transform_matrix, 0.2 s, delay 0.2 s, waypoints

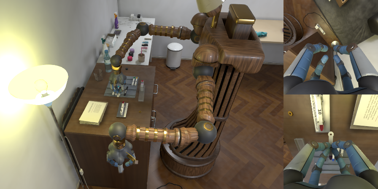R 669 122 958, -1 1 -100, 74 -67 -1, 11, tips 0 -14 177, 17 1 177, 1 16 177, -14 -2 177. L 502 780 1017, 0 0 -100, -17 99 0, 33, tips 0 26 179, 26 0 179, 0 -26 178, -27 0 179. Base. Camera 311 1361 2062, 10 -74 -67, -99 -14 0
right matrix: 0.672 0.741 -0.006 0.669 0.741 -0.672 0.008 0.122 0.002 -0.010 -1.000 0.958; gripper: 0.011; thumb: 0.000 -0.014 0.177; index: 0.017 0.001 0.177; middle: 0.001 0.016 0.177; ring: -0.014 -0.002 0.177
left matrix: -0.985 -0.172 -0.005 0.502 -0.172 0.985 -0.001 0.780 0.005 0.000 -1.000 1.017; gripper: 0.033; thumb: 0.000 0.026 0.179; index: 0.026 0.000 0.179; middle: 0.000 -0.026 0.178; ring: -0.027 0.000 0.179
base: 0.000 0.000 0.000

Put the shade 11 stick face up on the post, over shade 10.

right matrix: 0.684 0.729 0.000 0.638 0.729 -0.684 -0.003 0.199 -0.002 0.002 -1.000 0.958; gripper: 0.000; thumb: 0.000 -0.012 0.176; index: 0.011 0.000 0.174; middle: 0.000 0.012 0.175; ring: -0.009 0.000 0.174
left matrix: -0.985 -0.172 -0.004 0.502 -0.172 0.985 -0.002 0.780 0.004 -0.001 -1.000 1.018; thumb: 0.000 0.025 0.178; index: 0.026 -0.001 0.179
